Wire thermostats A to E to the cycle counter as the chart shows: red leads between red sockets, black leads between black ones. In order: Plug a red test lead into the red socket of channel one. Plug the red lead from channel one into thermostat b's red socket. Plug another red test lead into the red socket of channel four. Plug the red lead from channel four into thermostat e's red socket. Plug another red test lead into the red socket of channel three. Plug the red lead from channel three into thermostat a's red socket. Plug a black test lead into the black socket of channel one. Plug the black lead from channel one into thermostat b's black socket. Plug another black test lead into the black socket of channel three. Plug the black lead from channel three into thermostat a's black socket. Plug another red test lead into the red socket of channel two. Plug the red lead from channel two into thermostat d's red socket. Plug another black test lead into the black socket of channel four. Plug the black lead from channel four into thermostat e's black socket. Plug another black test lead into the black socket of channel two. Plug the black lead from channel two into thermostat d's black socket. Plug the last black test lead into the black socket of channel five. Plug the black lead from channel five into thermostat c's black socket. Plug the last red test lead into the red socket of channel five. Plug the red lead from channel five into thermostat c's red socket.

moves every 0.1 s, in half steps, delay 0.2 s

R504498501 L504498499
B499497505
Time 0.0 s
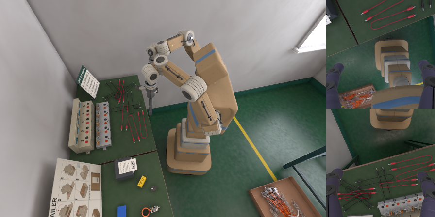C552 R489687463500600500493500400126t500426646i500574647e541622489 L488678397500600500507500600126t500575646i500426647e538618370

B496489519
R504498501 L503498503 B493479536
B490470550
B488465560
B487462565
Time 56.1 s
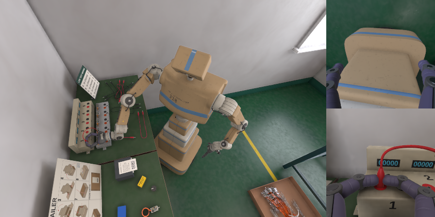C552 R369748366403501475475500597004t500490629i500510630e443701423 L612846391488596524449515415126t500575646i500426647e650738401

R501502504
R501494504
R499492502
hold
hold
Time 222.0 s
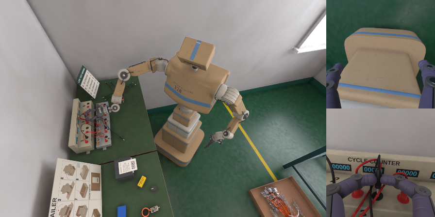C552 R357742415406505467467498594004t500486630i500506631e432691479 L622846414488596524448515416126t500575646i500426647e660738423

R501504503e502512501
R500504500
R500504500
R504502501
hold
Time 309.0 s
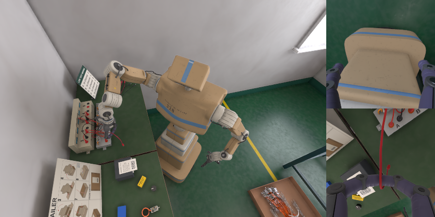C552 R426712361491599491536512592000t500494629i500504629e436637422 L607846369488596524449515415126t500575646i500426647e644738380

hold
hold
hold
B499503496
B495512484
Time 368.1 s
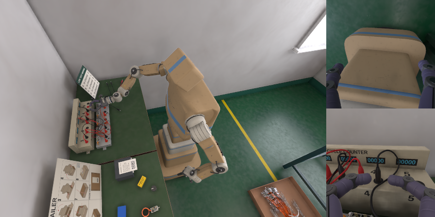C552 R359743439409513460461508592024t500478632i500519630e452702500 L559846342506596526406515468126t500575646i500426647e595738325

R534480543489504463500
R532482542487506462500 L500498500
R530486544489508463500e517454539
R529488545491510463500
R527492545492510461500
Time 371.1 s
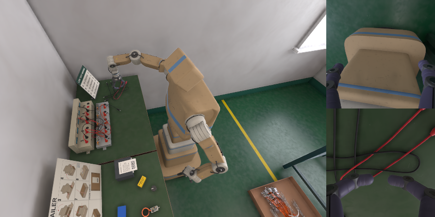C552 R404759510505600493581501559022t500481630i500519630e453676512 L559846342506596526406515468126t500575646i500426647e595738325

hold
hold
R505498497
hold
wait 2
B498501504
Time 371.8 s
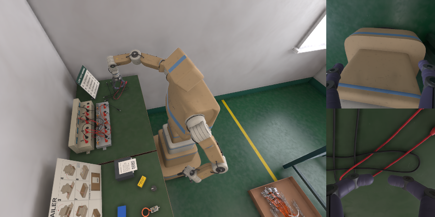C552 R404759510505600493581501559022t500481630i500519630e453676513 L559846342506596526406515468126t500575646i500426647e595738325

B493502515
B486503531
R506494500500500500500 B478504546
B472505558
R507496498 B469506565
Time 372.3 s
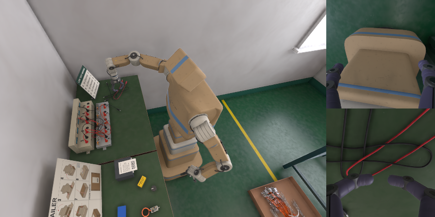C552 R403759500505600493577501564022t500481630i500519630e452676509 L568845343505596526409515462126t500575646i500426647e602738328

B468506568
B469506567
R502498501 B472505560
B476504551
B483503537
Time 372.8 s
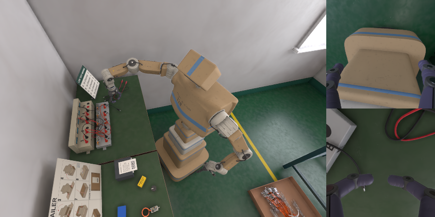C552 R405759466507600495559500581022t500481630i500519630e450676486 L603846353498596527420515441126t500575646i500426647e638738346

B490502521
hold
hold
hold
hold
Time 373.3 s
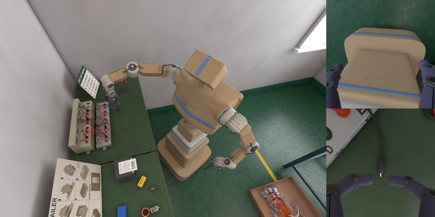C552 R407759453507600495551500586022t500481630i500519630e451676474 L615846359496596526426515434126t500575646i500426647e654738358

hold
hold
hold
R504522499
R506546500
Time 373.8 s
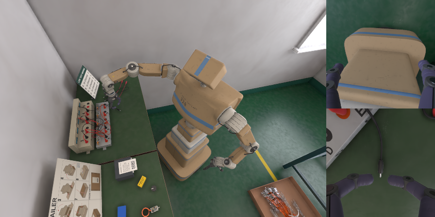C552 R407759453507600495551500586022t500481630i500519630e451676475 L615846359496596526426515434126t500575646i500426647e654738358

R504550499e499522497
R504542501e500522494
R504528501e500522494
R502518501e499514496
R502508501
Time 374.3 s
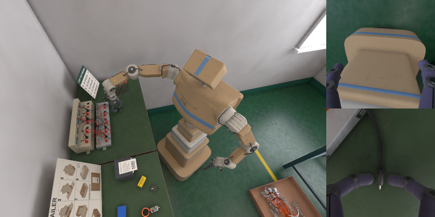C552 R408770453508600495551500586022t500481630i500519630e450681475 L615845359496596526426515434126t500575646i500426647e654738358

hold
hold
Rt500504501i500495501
R502502501t500504500
hold
Rt500503500i500495500
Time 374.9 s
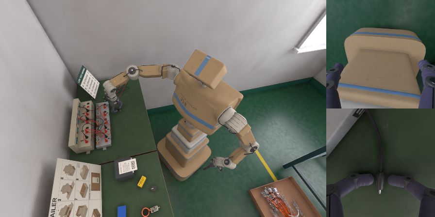C552 R407771453507600495551500586019t500483630i500517630e450682474 L615846359496596526426515434126t500575646i500426647e654738358

hold
Rt500503501i500496501
Rt500503501i500496501
Ri500499501
Rt500499499i500498499
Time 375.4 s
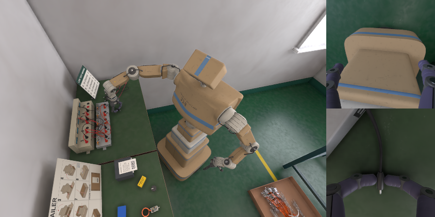C552 R407772453507600495551501586011t500486629i500513630e450682474 L615846359496596526426515434126t500575646i500426647e654738358

Rt500501498i500495497
Rt500503498i500492496
Ri500493497
Rt500504499
R503500503
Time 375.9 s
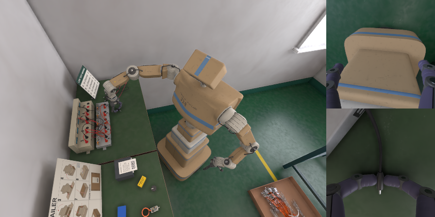C552 R407772453507600495551500586008t500487629i500511629e450683474 L615846359496596526426515434126t500575646i500426647e654738358

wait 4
R503498503
R503490503
R503478503
R502456501497496503500
R502444501496492507500
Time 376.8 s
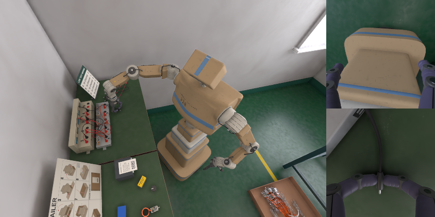C552 R407771453507600495551500586007t500487629i500511629e450682475 L615846359496596526426515434126t500575646i500426647e654738358

R501458503
R502484501499498502500
hold
hold
R499480502496496507500t500506497i500491496
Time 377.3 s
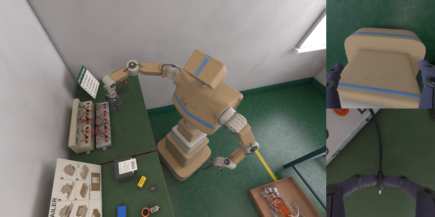C552 R407763453504600493548504588007t500487629i500511629e451676480 L615846359496596526426515434126t500575646i500426647e654738358

R497464503492490512500t500511494i500484491
R496456505488484517500t500514491i500479486
R492456504484482522500t500514491i500479486
R489460503485480527500t500514491i500478486
R488466504487480527500
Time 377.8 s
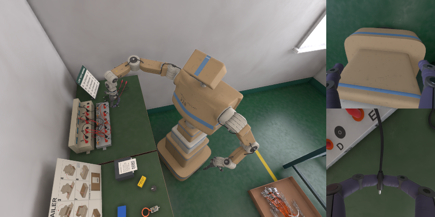C552 R406756454495599487539515591005t500488629i500510629e452673490 L615846359496596526426515434126t500575646i500426647e654738358

R488470504487480527500
R485472506487480527500
R485474506489480528500
R485476506491482528500
R484476505490482530500
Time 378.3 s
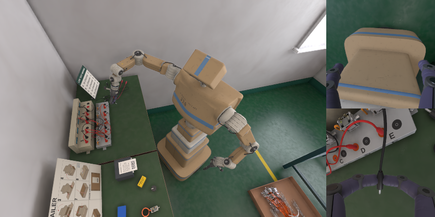C552 R401748455474592472515533593005t500488629i500510630e458673508 L615846359496596526426515434126t500575646i500426647e654738358

R481480506492482531500
R480482508492482531500
R481482506491482533500
R483484507493484534500
R480486508496486532500
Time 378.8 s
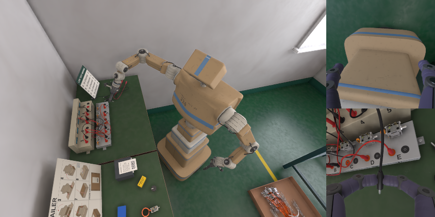C552 R395742456455579459489541591005t500488629i500510630e465677520 L615846359496596526426515434126t500575646i500426647e654738358

R480486508496486532500
R480486508495486534500
R480488508495486534500
R480490508495488534500
R479490508496490537500
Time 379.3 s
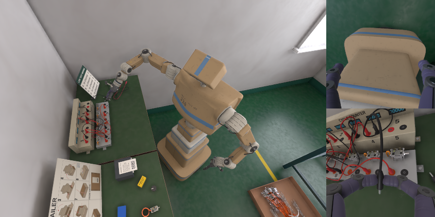C552 R388739458440561449464537586005t500488629i500510630e472682528 L615845359496596526426515434126t500575646i500426647e654738358

R480490508498490537500
R480492508498492537500
R481494506498492537500
R481498506498494537500
R480502508498494537500
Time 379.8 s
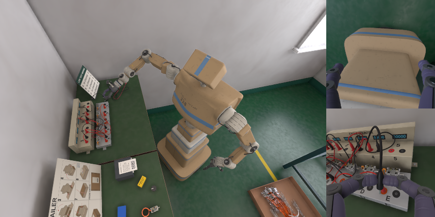C552 R382737460429539441446523581005t500488629i500510630e474684530 L615845359496596526426515434126t500575646i500426647e654738358

R483516507498496537500
R485532506499498535500
R492550504499498529500
R498560499499498521500
R503552497
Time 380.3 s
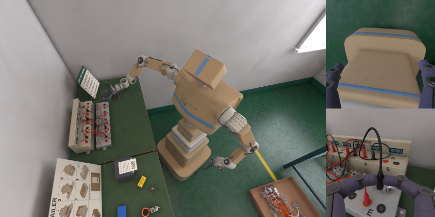C552 R376743462423515438438504578005t500488629i500510629e466690521 L615845359496596526426515434126t500575646i500426647e654738358

R505536497
R504516499499502502500
hold
hold
hold
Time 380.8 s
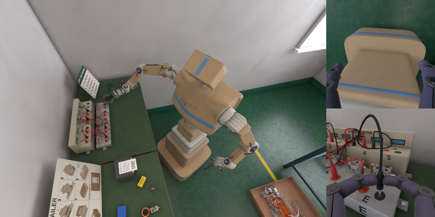C552 R377754461422509437437500578005t500488629i500510629e463704510 L615845359496596526426515434126t500575646i500426647e654738358

hold
hold
R500494500
hold
hold
R502496501
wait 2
R503500499
R501504498
R501504498498500499500
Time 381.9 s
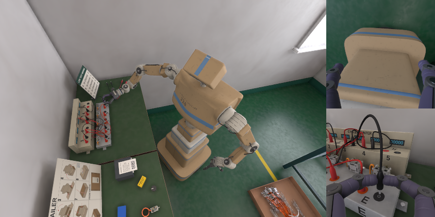C552 R376753462422509438438500578005t500488629i500510629e463704510 L615846359496596526426515434126t500575646i500426647e654738358

R501504496
R499502496
R499502497
R502502501
R504502499
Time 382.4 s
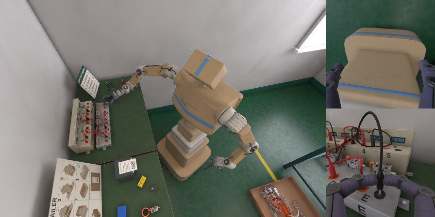C552 R376755461422509438437501578005t500488629i500510629e463706508 L615846359496596526426515434126t500575646i500426647e654738358

R504500499
R502498501
hold
hold
R504504499
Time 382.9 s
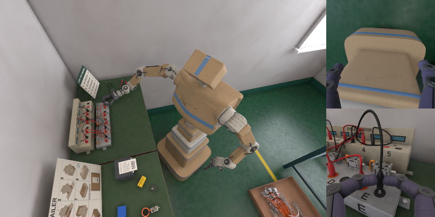C552 R376756461422509438437501578005t500488629i500510629e463708508 L615846359496596526426515434126t500575646i500426647e654738358

R504512501
R502516501
R501514498
R503514499
R503516499
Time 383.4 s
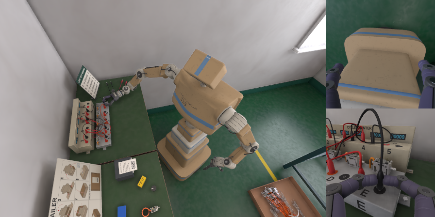C552 R376758461422508438437501578005t500488629i500510629e463710506 L615846359496596526426515434126t500575646i500426647e654738358

R502514501
R504516501
hold
hold
hold
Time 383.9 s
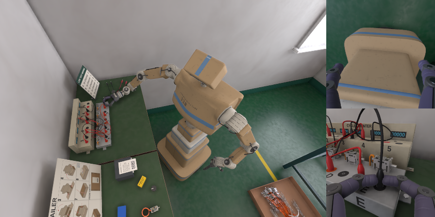C552 R376760461422508438438501578005t500488629i500509629e464714504 L615846359496596526426515434126t500575646i500426647e654738358

R501500498
R501492498
hold
R500492500
R503492499
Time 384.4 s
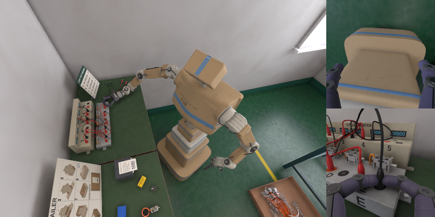C552 R376760461422509438438501578005t500489629i500510630e464712505 L615846359496596526426515434126t500575646i500426647e654739358

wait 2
Rt500511494i500483489
Rt500504498i500493497
Rt500499500i500501500
Rt500497500i500503500
Rt500495500i500504500
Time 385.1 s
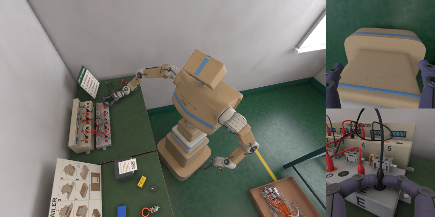C552 R376760461422509438437501578006t500488629i500510630e464712506 L615845360496596526426515434126t500575646i500426647e654738358

Rt500492500i500508500
hold
R502498501t500498500i500505500
Rt500501501i500501500
hold
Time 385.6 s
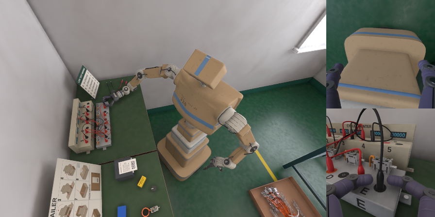C552 R376759461422509438437501578022t500480629i500518630e464711506 L615846359496596526426515434126t500575646i500426647e654738358

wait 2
R506496502
R515492511496500494500
R527486521490502486500
R532480530484504478500
R532480530480504470500
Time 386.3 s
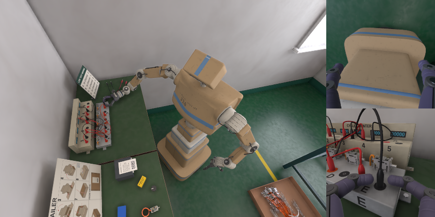C552 R377759462422509438438503578021t500481630i500518630e464710507 L615846359496596526426515434126t500575646i500426647e654738358

R529482526480504470500
R525484525480506470500
R523486527479506468500
R521486526479506468500
R520484523478508470500
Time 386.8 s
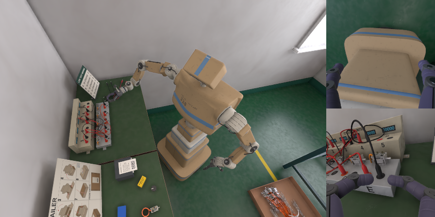C552 R384756470423518439446532578021t500481630i500518630e467697520 L615846360496596526426515434126t500575646i500426647e654738358

R518486523478510470500
R520488523480510470500
R520488523480510470500
R518488523480510470500
R518488523480512470500
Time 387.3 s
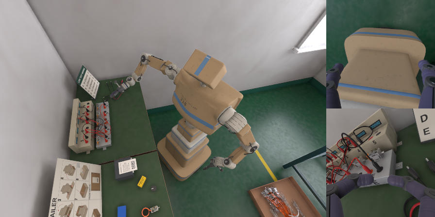C552 R389754476425529441466560572021t500481630i500518630e473689529 L615846359496596526426515434126t500575646i500426647e654738358

R518488523480512470500
R518490523480512470500
R517490525480514470500
R517490525480516470500
R518490523480516470500
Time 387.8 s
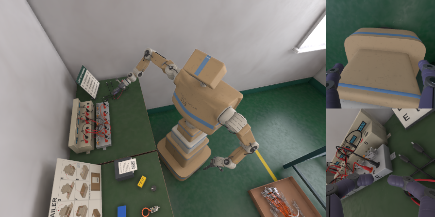C552 R393752483428538443494579561021t500481630i500518630e480683536 L615845360496596526426515434126t500575646i500426647e654738358

R518492523482516471500
R517492525482516471500
R515492524482518473500
R517492525482518473500
R517492525484518472500
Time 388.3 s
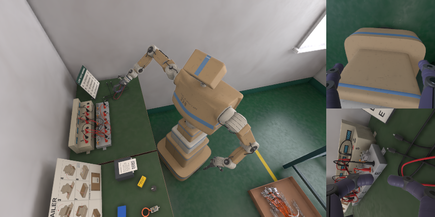C552 R398751490431548446525586545021t500481630i500518630e487679540 L615845360496596526426515434126t500575646i500426647e654738358

R517492525484520472500
R517494525483520473500
R517494525483522473500
R517492525483522473500
R517494525485522474500
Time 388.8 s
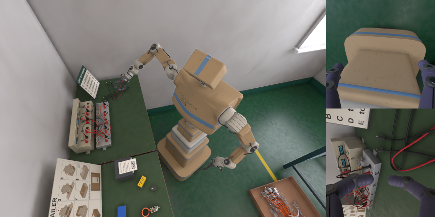C552 R402750498435558450556580521021t500481630i500518630e494676543 L615845360496596526426515434126t500575646i500426647e654738358

R515494526485522474500
R515494524485522474500
R517494525485524474500
R517494527485526476500
R517496525485526476500
